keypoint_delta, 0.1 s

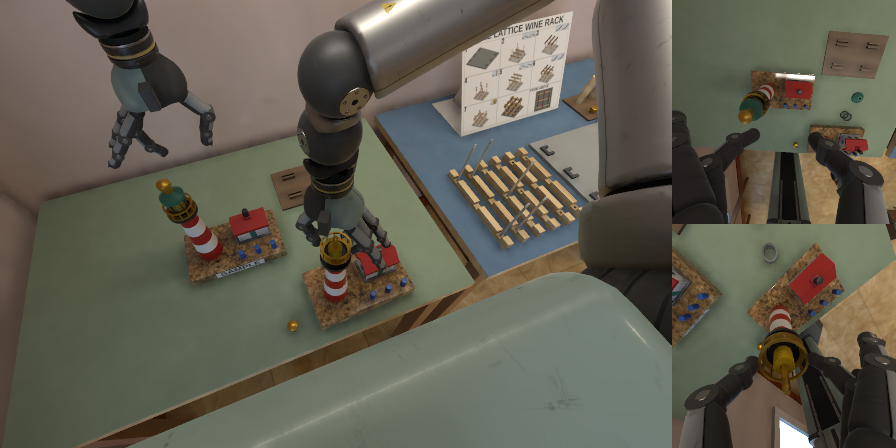R 0 480 265, 3 99 -10, 97 -5 -26, 53, tips 0 -37 145, 23 86 141, 0 34 147, -23 86 141. L -260 365 397, -1 100 0, 93 1 36, 55, tips 0 37 145, 23 -102 129, 0 -36 147, -23 -103 129. Base. Head -21 57. Camera 1530, 0 84 54, 100 0 0

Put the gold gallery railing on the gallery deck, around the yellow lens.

R500502498515499495486500503t500503499i500505497m500493499r500504497 L500500500504500502496500498t500501500i500500500m500500500r500501501 B500500500
